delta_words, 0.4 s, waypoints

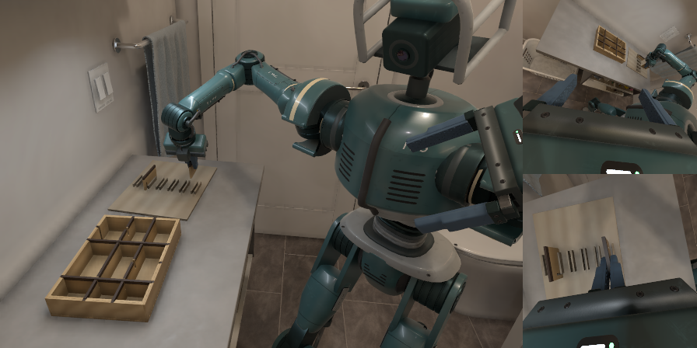R -190 534 980, 6 89 46, 99 -1 -12, 4. L 201 225 387, -72 59 37, 14 -41 90, 110. Base. Camera 1502, 1 50 87, 100 -3 0

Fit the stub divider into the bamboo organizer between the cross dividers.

R left 15 up 21 near 96 ccw 26 close 4 L left 1 near 1 tipaway 0 B500500500
